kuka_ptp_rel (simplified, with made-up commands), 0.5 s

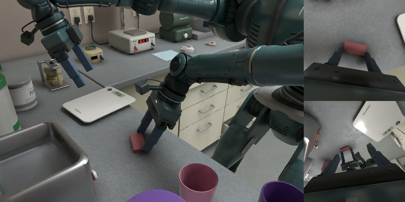R joints 104 13 -118 23 -46 112 -139, 574 -217 171, -36 20 -91, -50 -87 0, 92. L joints 96 5 -109 96 -116 64 -98, 481 -78 19, 46 -16 -87, -32 -95 0, 66. Torso joints 310. Camera 734 368 410, -46 -74 -48, -85 53 -1

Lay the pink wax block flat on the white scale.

R: PTP_REL {A1 -0.30, A2 -0.94, A3 0.02, A4 -1.66, A5 -0.05, A6 0.58, A7 -0.43}
L: PTP_REL {A1 1.06, A2 -0.10, A3 0.99, A4 -0.28, A5 1.55, A6 0.66, A7 -0.98}
L: GRIP(55.6)
